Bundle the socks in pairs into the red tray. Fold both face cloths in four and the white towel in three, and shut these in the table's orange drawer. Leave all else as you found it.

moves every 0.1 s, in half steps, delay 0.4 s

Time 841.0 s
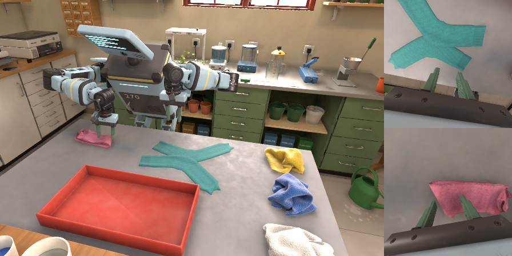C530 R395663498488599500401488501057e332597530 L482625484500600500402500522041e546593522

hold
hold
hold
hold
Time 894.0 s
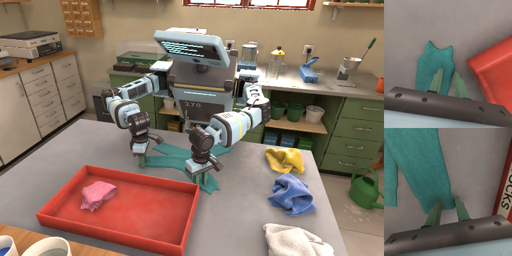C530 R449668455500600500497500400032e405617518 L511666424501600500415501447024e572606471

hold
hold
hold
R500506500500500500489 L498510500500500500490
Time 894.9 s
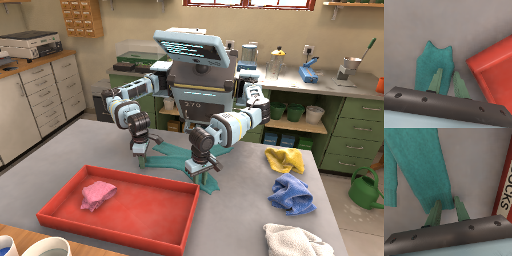C530 R449668455500600500497500400028e405617517 L511666424500600500416500446021e572606471

hold
R498506498500500500491 L498508498500500500492
hold
L498508498500500500503
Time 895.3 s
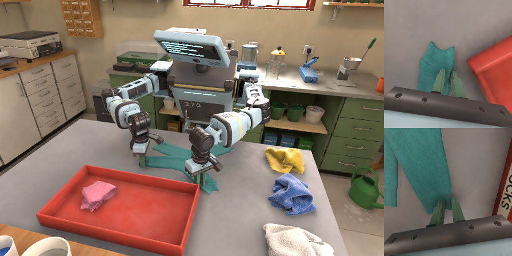C530 R449668455499600500497500400018e405617518 L511666424500600500416500446016e572606471

hold
R499506496500500500495 L498508498500500502495
hold
hold
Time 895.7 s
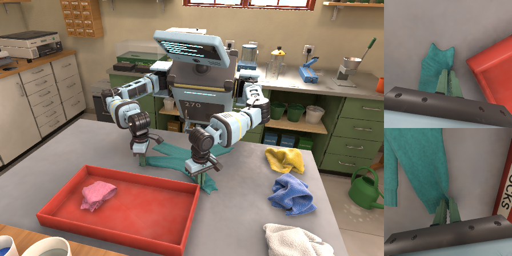C530 R449668455500600500497500400008e405617518 L511666424500600500416500446006e571606471

hold
hold
hold
hold
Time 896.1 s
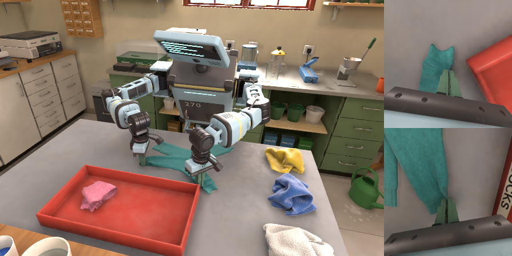C530 R449668455499600500497500400003e405617517 L511666424500600500416500446003e572606471

hold
R500492502 L503488506500496500500
R501476504500502500500 L507466513500490500500
R503460506500504498500 L512448518498486500500
R504454509500504500500 L512440520500486500500
R504452509500504500500 L512442522500484500500
R504456509500504500500 L512446522500482500500
R504462511500506500500 L513450526500482500500
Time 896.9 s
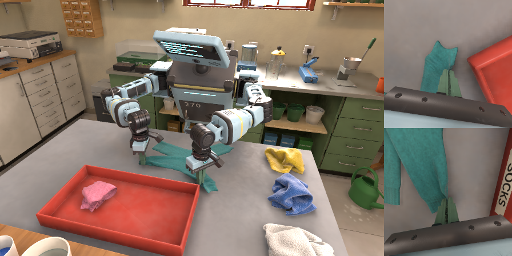C530 R449664455500600500496500400003e404615518 L512660427500600500419500441003e575602471

R507464513500506500500 L516456530502480500500
R507466517502508500500 L519460533502476500500
R508468519502508500500e498478502 L519462537500470500500
R510470522500510500500 L520464541500468500500
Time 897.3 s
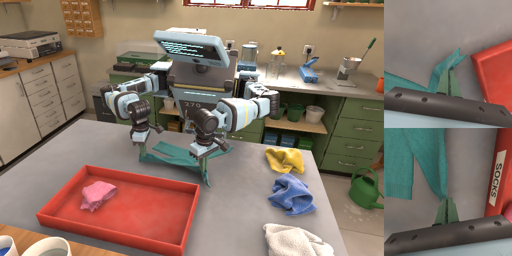C530 R450655457500600500493500400003e404612518 L515650431500600499426499433003e579597472

R511470524500510500500 L521464545500468500500
R511474526500510500500 L523470546500466500500
R511478526500510500500 L523472546500464500500
R511484526500512500500e492478510 L521480547502464500500
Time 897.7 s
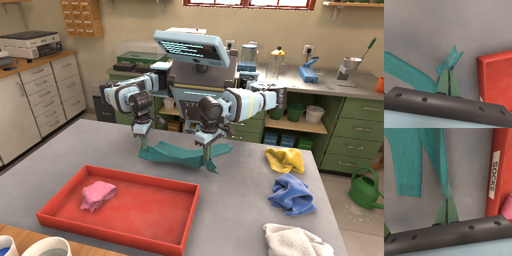C530 R452648461500600500487500401003e404608519 L519641439500600500440500420003e586592473

R511488526500512500500e492470512 L521488547502466500500e533482514
R511496526500510500500e490480512 L522496549500466500500
R511502526498510500500 L519502547498468500500
R509510527496510503500 L518510550496466499500
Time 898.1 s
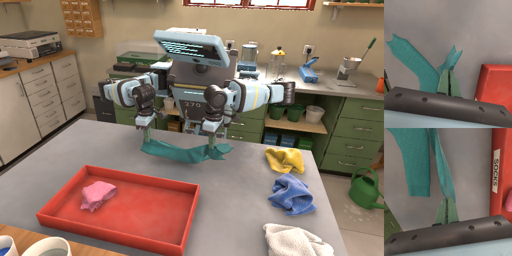C530 R454643466500600500479500402003e402606520 L523634449500600499462499407003e594587476

R509514527494510503500 L518516550493466497500
R510520529493510503500 L518520552491466498500
R510522529491510504500 L518524550491468498500
R509522527491510504500 L516526550489470498500e512486510
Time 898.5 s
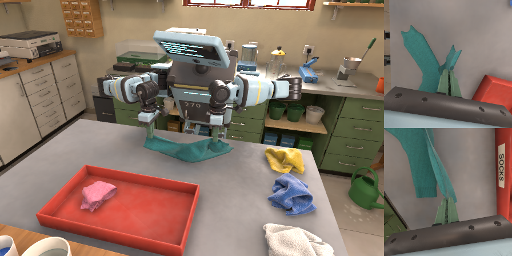C530 R457642472499600498471498404003e400602522 L528634459500600499486499401003e601584479

R509524527491510504500 L515526548489472498500
R510526529491508504500 L515528546489476498500
R510528529491508504500 L514532542489480498500e499510496
R509528527491506504500 L512536540487484498500e494518491
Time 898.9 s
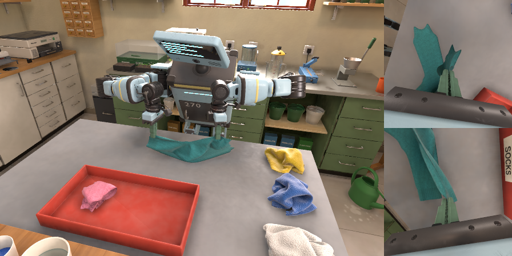C530 R459646478496600492464491407003e398603524 L532639470503600492510492401003e606582481

R509532527491506504500 L510542541487486496500e488514488
R510536529491506504500 L510546541487486496500e477510488
R508538529489506504500 L510548539487486496500
R507538527489504504500 L511548537487488496500
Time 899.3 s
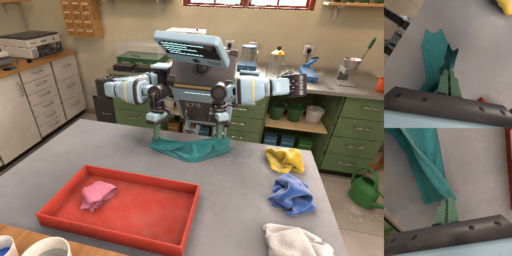C530 R461653485492598485459483411003e396605526 L535646480507598483528482406003e607582481

R508536523491504504500 L511546535489490496500
R508532521493504503500 L508540531489492498500
R506526519492504502500 L507534527491492498500
R504516511 L503520516
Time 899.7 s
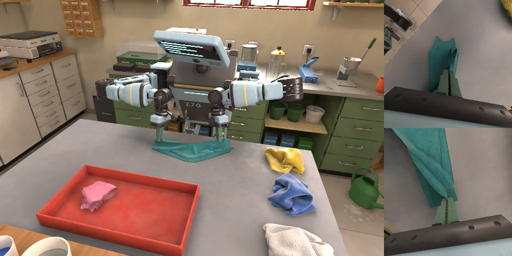C530 R463659490488597478456475414003e396607526 L537655488511596476535473410003e603584479

R501506504 L501508506498498500500
hold
hold
hold
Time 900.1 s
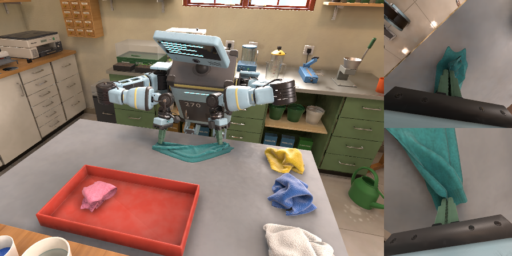C530 R464666495486595473454469416003e396611525 L538663494515594470540466415003e595586476

R501498504500500500510 L497498505500500498510
R503498507500500502519 L496496509500500498520
R504496509 L496496509
R504494509500500500510 L498494509500500500512e496488501
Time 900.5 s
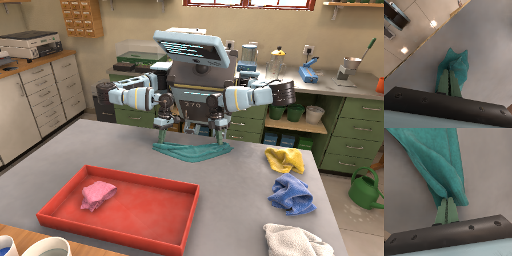C530 R464666495486595473454469416003e396612525 L539664494514594469540466415003e594587476

R507484507502502498500 L501486504502502502500e507486507
R511472504505502495508 L504476501506504501507
R518454501511506492500e511472492 L513460493513510504500
R524438499515508491506e512460489 L520448490519514504503
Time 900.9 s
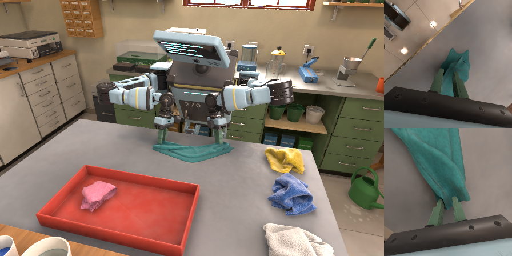C530 R465665496485595473455469417028e397611524 L538663496515594469540466415029e592586476

R530436498516510489500 L528440488519518504500
R535442499516512489504 L530440484519520502500
R543460500513516493500 L532448477516522501500
R551472498507516497504 L535452469513522502500
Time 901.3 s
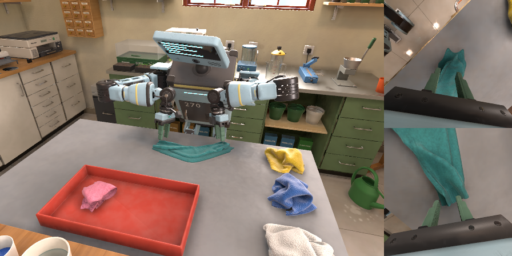C530 R468658497489597478450476417045e398608524 L539656496512596475536472411040e598584478

R563480498506518497500 L541454458510524500500
R573482498504520497504 L543454447510526500500
R583484498504524497500 L546456434510528500500
R589486499503524495503e582478460 L549458425510530500500e539514525
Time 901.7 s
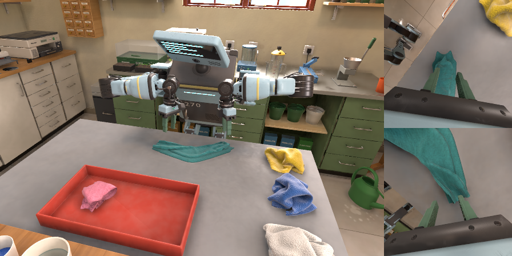C530 R476647497494599489441487420053e404601519 L546644492507599486522485404040e616583485

R594488500503524495500e585476465 L548460421508532500500e530510521
R594490500502524498500 L548462421506530501500e519506515
R590490501502524498500 L546464424506528501500
R586490500502522498504 L543466429506526501500
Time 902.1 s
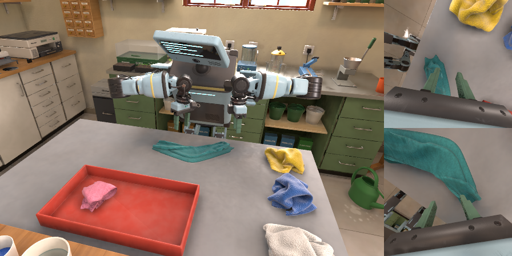C530 R492643496494600493429491430060e418598510 L556634479504600493503493400040e629587491

R575490500502520498500 L538470436504524501500
R563492500502516498500 L533474447502520502500
R536496499502510498500 L519484470502512502500
hold
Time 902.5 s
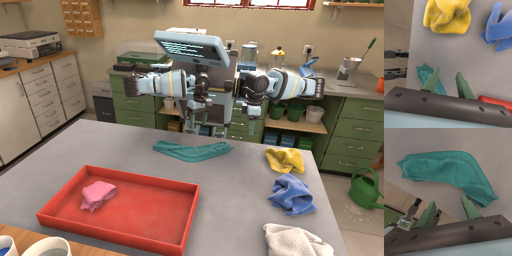C530 R512640496495600496417493444064e437593504 L566626463501600498482498402040e633589495

R498500500
hold
L500500500
B500505500
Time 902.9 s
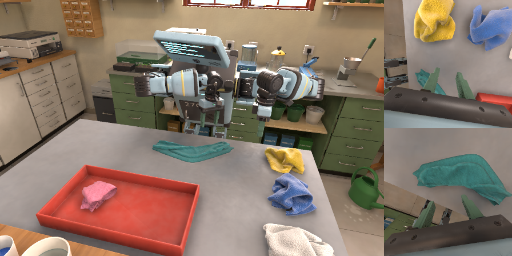C530 R523639496495600498412495453064e449592502 L572621454500600501470501405040e633589494

B500512501
B499520501
B499527502
B499530502
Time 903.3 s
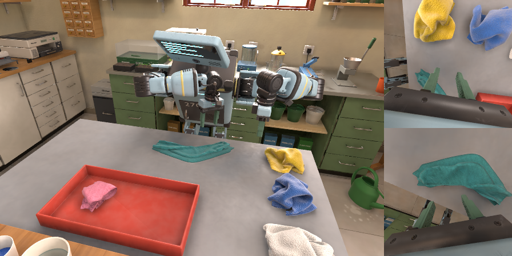C530 R523639496496600498412495453064e449592502 L572621454500600500470500405040e633589494

B499530502
B499527502
B499521501
B500513501
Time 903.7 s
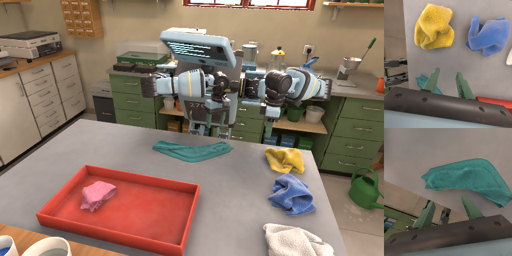C530 R534639494496600497412495452064e460592499 L583621452500600500471500404040e644589492

hold
hold
hold
hold
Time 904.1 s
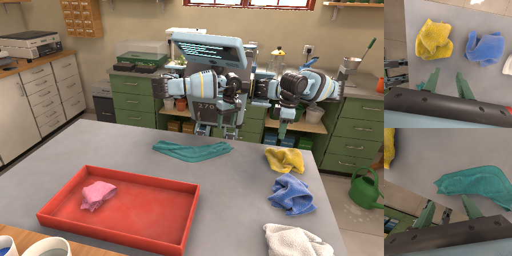C530 R544639493495600498413495452064e469592498 L593622451500600500471500404040e653589491

hold
hold
R500500500
hold
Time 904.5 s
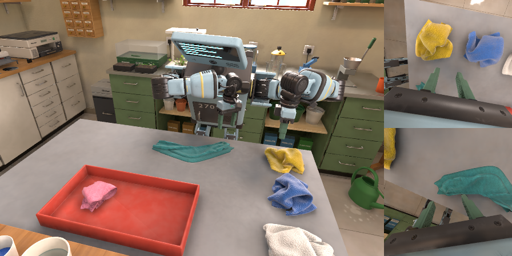C530 R543639492496600497413495452064e470592497 L592621451500600500471500404040e654589491

hold
R502524498498500502500
R502550498497500505500
R504564497497502507500
R503568495497502507500
R501566496497500505500
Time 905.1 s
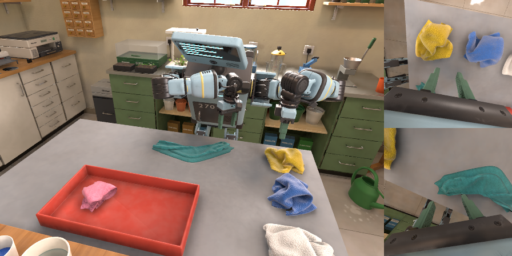C530 R544639492496600497413495452064e470592497 L593621450500600500471500404040e654589491

R502560498496500503500
R502548498
R502538500
R500532500e504508499
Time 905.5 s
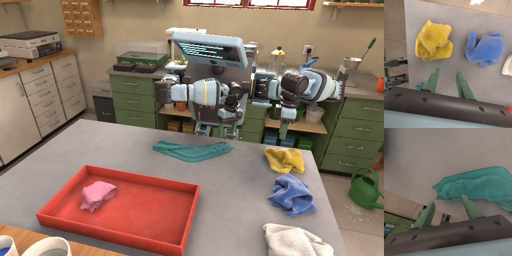C530 R544651492491599495412490453064e472598496 L593621450500600500471500404040e654589491

R500528500e504506499
R500522500500500500500
R498520500
hold
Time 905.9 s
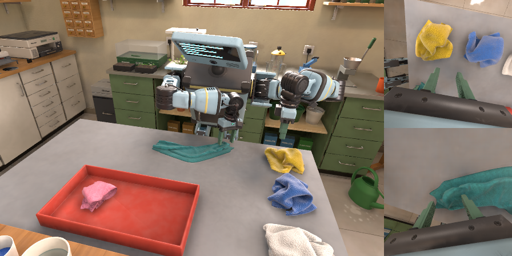C530 R545663491490599494413488453064e474603495 L593621450500600500471500404040e654589491

hold
R500508500
hold
R500508500500500502492
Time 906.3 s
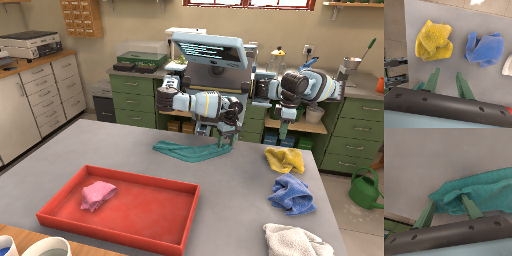C530 R545667491490599494413488453064e474605495 L593621450500600500471500404040e654589491

hold
R498506498
hold
R496506499498500502490
R496506499498500502490
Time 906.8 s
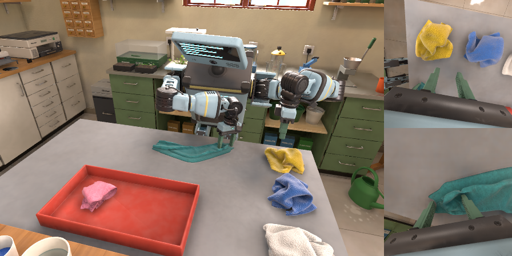C530 R545667492490599494413489453056e474605495 L593621451500600500471500404040e654589491

R498506498
hold
R496506499500502502490
hold
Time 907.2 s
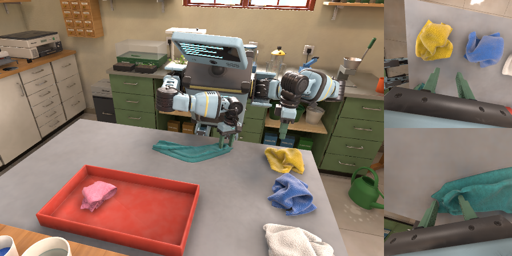C530 R545667492490599494413489453046e474605495 L593621451500600500471500404040e654589491

R498506498500500502500
R498506498
hold
R498506498500500502490
hold
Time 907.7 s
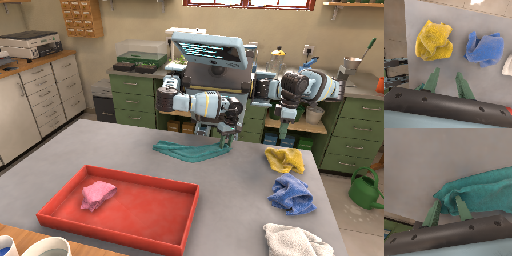C530 R545668492490599494412488453037e474605495 L593621451500600500471500404040e654589491

R498506498500500500497
hold
hold
R498506498500500502490
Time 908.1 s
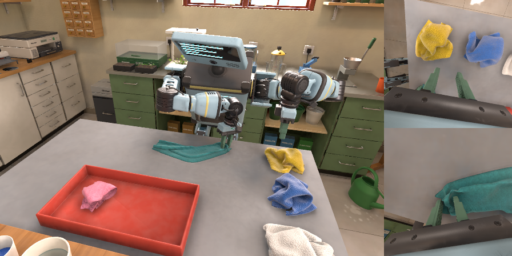C530 R545668491489599494413488453027e474605495 L593621451500600500471500404040e654589491

hold
R500506500500500500500
hold
hold
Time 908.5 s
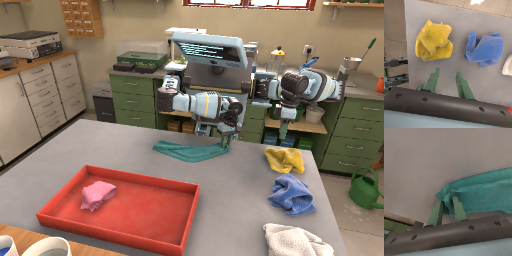C530 R545668491490599494413488453019e474605495 L593621451500600500471500404040e654589491

R500506500500500500492
hold
hold
hold
hold
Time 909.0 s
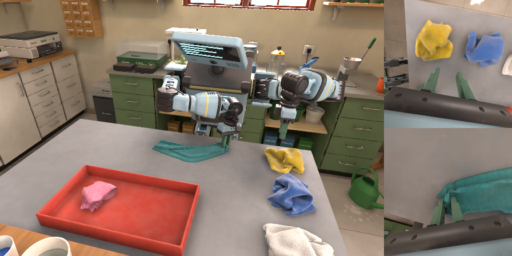C530 R544668491489599494413487453010e474605495 L593621451500600500471500404040e654589491

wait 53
R493484497500502498500
R483460495500506498500
R474442491500508500500
R471436489500506500495
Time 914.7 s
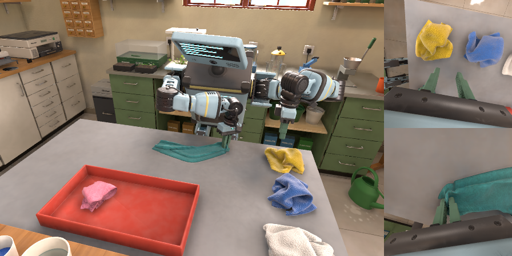C530 R544668491489599494413487453008e474605495 L593621451500600500471500404040e654589491

R469442490500508500500
R468452490500510498500
R461458487500512498500
R455460486501514496500e454480513
